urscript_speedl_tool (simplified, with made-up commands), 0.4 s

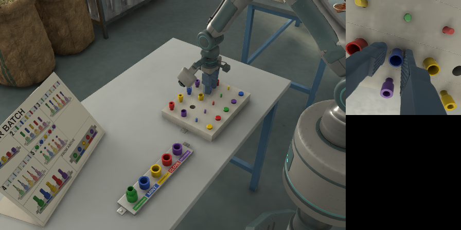R 115 878 1079, 0 100 0, -62 0 -79, 28. Base. Camera 929, -2 68 73, 100 4 0

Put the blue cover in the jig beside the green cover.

speedl(in_tool([-0.001, 0.001, -0.001, 0.00, 0.00, 0.00]), a=5)
rq_move(216)
set_base([0.000, 0.000, 0.000])
